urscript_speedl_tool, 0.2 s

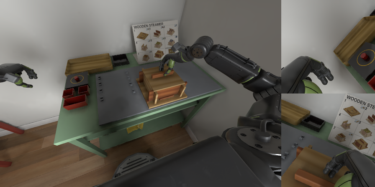R 134 361 465, -31 95 -8, -29 -2 96, 33, tips 15 23 124, 23 71 125, 6 71 125, -10 40 62, -22 40 57. L -526 326 344, -19 94 28, 13 30 -94, 32, tips 15 -23 125, 24 -71 125, 6 -70 125, -10 -40 66, -22 -39 60. Base. Head -19 51. Camera 520, 0 77 63, 100 0 0

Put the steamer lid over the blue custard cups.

speedl(in_tool([0.000, 0.051, -0.076, -0.18, -0.30, -0.16]), a=5) # right
rq_move(167) # right
set_thumb([0.000, 0.000, 0.000]) # right
set_index([0.000, 0.000, 0.000]) # right
set_middle([0.000, 0.000, 0.000]) # right
set_ring([0.000, 0.000, 0.005]) # right
set_little([-0.001, -0.001, 0.006]) # right
speedl(in_tool([0.000, 0.000, 0.000, 0.00, 0.00, 0.00]), a=5) # left
rq_move(169) # left
set_thumb([0.000, 0.000, 0.000]) # left
set_index([0.000, 0.000, 0.000]) # left
set_middle([0.000, 0.000, 0.000]) # left
set_ring([0.000, 0.000, 0.000]) # left
set_little([0.000, 0.000, 0.000]) # left
set_base([0.000, 0.000, 0.00])
set_head([0.00, 0.00])
